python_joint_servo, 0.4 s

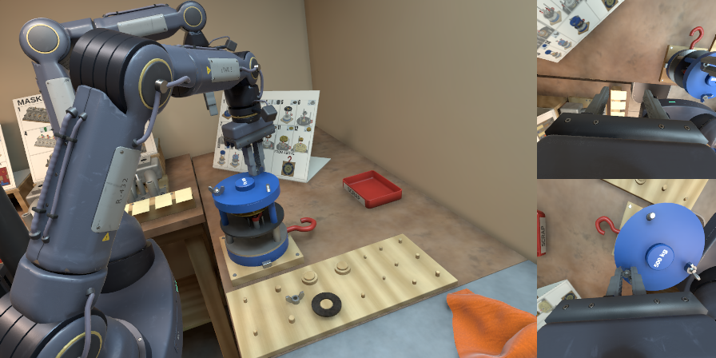R joints -44 48 6 68 -18 80 118, 424 134 201, 0 0 -100, -90 -43 0, 15. L joints -4 0 -8 87 -20 92 -5, 372 346 312, 0 0 -100, 0 -100 0, 62. Torso joints 458. Base. Camera 300 -563 525, 19 87 -45, 95 -28 -16
right.servo_j([-0.764, 0.839, 0.104, 1.192, -0.313, 1.391, 2.063])
right.gripper.move(0.015)
left.servo_j([-0.070, 0.000, -0.141, 1.512, -0.352, 1.602, -0.088])
left.gripper.move(0.062)
torso.move(0.458)
base.move(0.000, 0.000, 0.000)

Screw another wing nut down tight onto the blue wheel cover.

right.servo_j([-0.765, 0.841, 0.100, 1.188, -0.310, 1.394, 2.077])
right.gripper.move(0.031)
